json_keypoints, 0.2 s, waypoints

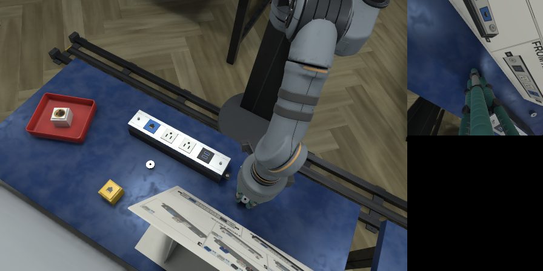R 646 100 17, 1 0 -100, 100 0 1, 23. Camera 916 53 751, -46 -18 -87, -49 87 8
{"arm": {"points": [644.8, 99.6, 137.2, 624.7, 99.8, 17.0, 667.2, 99.8, 17.4]}}

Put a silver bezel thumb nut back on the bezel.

{"arm": {"points": [637.1, 75.5, 195.1, 620.4, 69.3, 75.0, 654.8, 82.4, 75.2]}}
